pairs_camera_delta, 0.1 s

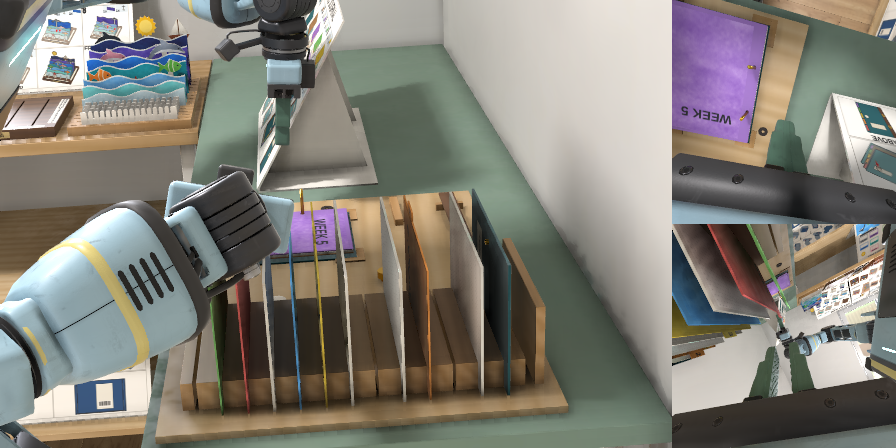R -103 -15 1109, -7 -8 99, -98 -16 -8, 14. L -79 -129 1651, -4 93 37, -6 -38 92, 0. Base. Camera 628, -5 -92 -38

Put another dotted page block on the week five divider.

R: position x=+15 y=+28 z=-18 rotation rx=-8.0 ry=+0.6 rz=-5.5 | L: position x=+0 y=+0 z=+0 rotation rx=+0.0 ry=+0.0 rz=-0.1 grip=+1 | base forward=+0 left=+0 turn_left=+0.0
